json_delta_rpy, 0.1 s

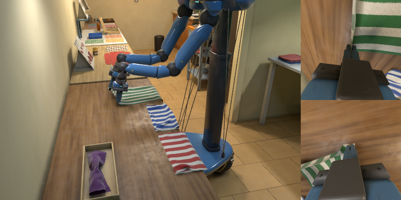R 672 -116 857, 43 0 -90, 0 -100 0, 2. L 638 119 844, 21 0 -98, -98 -1 -21, 6. Base. Camera 725 1637 1540, -18 -89 -42, -98 20 -2

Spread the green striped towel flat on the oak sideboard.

{"right": {"grip": 0.02}, "left": {"grip": 0.00}, "base": {"forward": 10.6, "left": 0.1, "turn_left": 0.0}}
